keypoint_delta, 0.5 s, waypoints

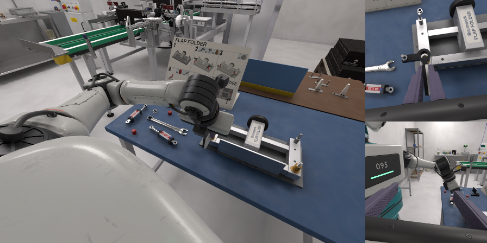R 250 167 58, -91 11 39, 40 14 90, 128. L 92 375 353, 24 86 44, 88 0 -48, 12. Base. Camera 483, 0 67 74, 100 0 0

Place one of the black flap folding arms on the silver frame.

R500500500 L500514500490501506511501494
